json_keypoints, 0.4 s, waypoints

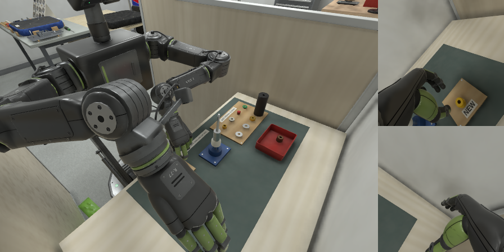R 653 -246 310, 0 0 -100, 100 0 0, 96, tips 15 -12 123, 21 106 124, 4 106 125, -13 107 122, -28 104 102. L 416 -51 109, 2 -1 -100, -94 33 -2, 37, tips 15 -21 124, 24 -72 125, 6 -73 126, -10 -40 66, -22 -40 59. Base. Camera 739 -344 645, -49 55 -68, 77 64 -3
{"right": {"points": [653.7, -245.8, 430.0, 595.3, -245.7, 310.2, 711.3, -245.7, 309.8], "thumb": [14.9, -12.0, 123.1], "index": [21.1, 105.7, 124.2], "middle": [3.9, 106.3, 125.3], "ring": [-12.6, 106.7, 121.6], "little": [-28.2, 104.4, 102.2]}, "left": {"points": [413.9, -50.0, 228.5, 389.3, -41.5, 107.9, 443.1, -60.3, 109.1], "thumb": [14.8, -20.8, 124.5], "index": [24.0, -72.4, 125.2], "middle": [6.0, -73.1, 125.5], "ring": [-9.7, -39.9, 65.9], "little": [-21.8, -39.5, 59.3]}, "base": [0.0, 0.0, 0.000]}

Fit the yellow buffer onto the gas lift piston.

{"right": {"points": [653.7, -245.6, 429.8, 595.4, -245.6, 309.9, 711.4, -245.6, 309.6]}, "left": {"points": [408.3, -58.5, 192.1, 383.8, -50.2, 71.5, 437.7, -69.0, 72.8], "thumb": [15.0, -21.2, 124.5], "index": [24.1, -71.9, 125.1], "middle": [6.0, -73.2, 125.5], "ring": [-9.7, -39.8, 65.9], "little": [-21.6, -39.5, 59.4]}, "base": [0.2, 0.0, 0.000]}
